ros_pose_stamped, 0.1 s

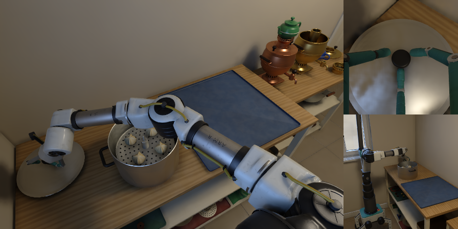R 739 303 67, 54 39 -75, 20 -92 -33, 40, tips 0 -28 199, 22 13 199, -22 13 199. Base. Camera 64 70 799, 61 -33 -72, -51 -86 -4
pose: {position: {x: 0.7387, y: 0.3030, z: 0.0675}, orientation: {x: -0.933, y: -0.046, z: -0.299, w: 0.193}}
gripper: {position: 0.0401}
thumb: {thumb_x: 0.0000, thumb_y: -0.0281, thumb_z: 0.1989}
index: {index_x: 0.0224, index_y: 0.0133, index_z: 0.1987}
middle: {middle_x: -0.0218, middle_y: 0.0127, middle_z: 0.1988}
base: {forward: 0.0000, left: 0.0000, turn_left: 0.000}

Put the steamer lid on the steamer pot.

pose: {position: {x: 0.7413, y: 0.3045, z: 0.0592}, orientation: {x: -0.932, y: -0.045, z: -0.302, w: 0.194}}
gripper: {position: 0.0438}
thumb: {thumb_x: 0.0000, thumb_y: -0.0281, thumb_z: 0.1998}
index: {index_x: 0.0246, index_y: 0.0144, index_z: 0.2000}
middle: {middle_x: -0.0248, middle_y: 0.0147, middle_z: 0.1998}
base: {forward: 0.0001, left: 0.0000, turn_left: 0.000}
